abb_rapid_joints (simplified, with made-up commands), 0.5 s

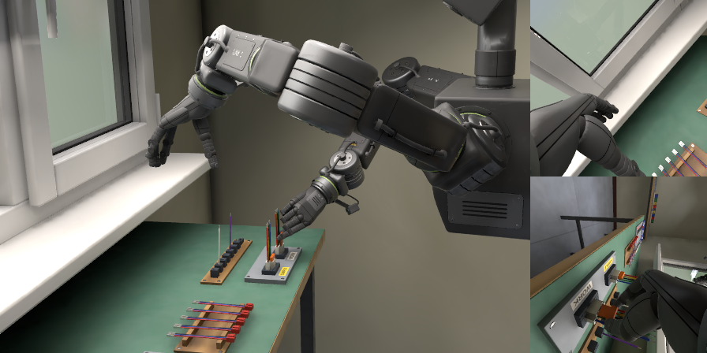R joints 103 49 -135 125 -17 -19 41, 477 -84 59, 76 14 -64, -18 98 0, 9, tips 13 24 104, 13 53 106, 5 38 53, -9 36 47, -18 35 43. L joints 141 60 -123 114 88 -68 53, 509 253 293, 0 0 -100, -100 0 0, 81, tips 13 10 103, 18 -89 104, 3 -90 105, -11 -90 102, -24 -88 86. Torso joints 659. Base. Camera -51 1232 546, 38 -89 -24, -92 -39 -3
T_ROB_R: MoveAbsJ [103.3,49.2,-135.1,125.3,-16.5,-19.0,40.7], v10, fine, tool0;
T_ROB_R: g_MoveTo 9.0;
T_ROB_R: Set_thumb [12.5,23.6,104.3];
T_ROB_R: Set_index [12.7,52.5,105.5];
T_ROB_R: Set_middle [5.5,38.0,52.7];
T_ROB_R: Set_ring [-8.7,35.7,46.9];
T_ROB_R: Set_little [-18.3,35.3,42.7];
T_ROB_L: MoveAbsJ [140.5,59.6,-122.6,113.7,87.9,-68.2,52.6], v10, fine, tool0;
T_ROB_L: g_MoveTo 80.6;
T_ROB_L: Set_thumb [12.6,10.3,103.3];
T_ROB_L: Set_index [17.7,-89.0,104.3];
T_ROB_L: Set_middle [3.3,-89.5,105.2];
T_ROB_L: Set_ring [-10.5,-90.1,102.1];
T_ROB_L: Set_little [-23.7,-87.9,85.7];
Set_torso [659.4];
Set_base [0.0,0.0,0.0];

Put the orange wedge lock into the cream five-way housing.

T_ROB_R: MoveAbsJ [101.9,49.2,-134.6,124.9,-17.2,-19.1,40.6], v20, fine, tool0;
T_ROB_R: g_MoveTo 0.0;
T_ROB_R: Set_thumb [14.5,41.7,98.3];
T_ROB_R: Set_index [15.7,34.5,99.0];
T_ROB_R: Set_middle [5.4,37.5,53.0];
T_ROB_R: Set_ring [-8.9,35.9,46.6];
T_ROB_R: Set_little [-18.0,35.3,42.6];
Set_base [0.3,-0.2,0.0];
